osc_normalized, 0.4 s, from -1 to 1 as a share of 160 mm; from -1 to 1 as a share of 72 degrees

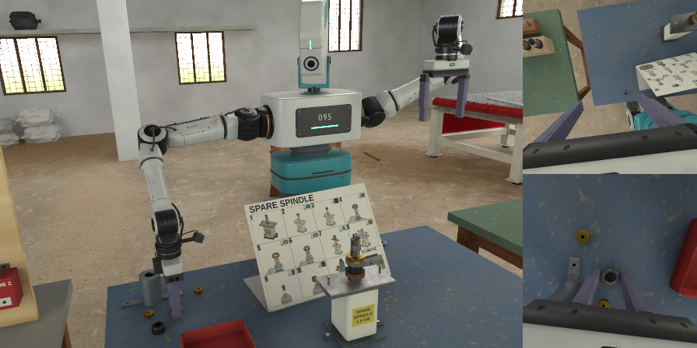R 335 -557 13, 0 0 -100, 100 1 0, 48. L 341 300 478, 0 0 -100, 0 -100 0, 128. Base. Camera 1352 -633 689, -91 31 -29, 33 94 -4

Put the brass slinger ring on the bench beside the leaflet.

[0.017, 0.029, 0.229, 0.000, 0.001, 0.006, 0.10, 0.000, 0.000, 0.000, 0.000, 0.000, 0.000, -1.00, 0.000, 0.000, 0.000]
